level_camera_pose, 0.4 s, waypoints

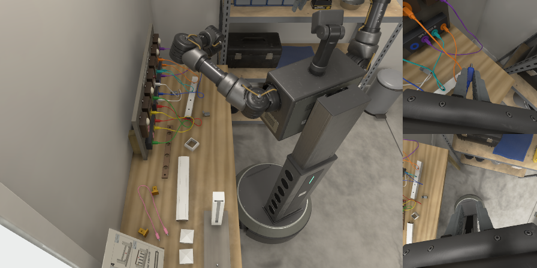R 439 752 1259, -9 98 19, 90 0 43, 26. L -19 1092 1326, -35 76 55, 84 0 54, 12. Base. Camera 2101, 0 81 59, 100 0 0
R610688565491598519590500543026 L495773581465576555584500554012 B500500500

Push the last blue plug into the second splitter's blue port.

L470781577444575534552500585000
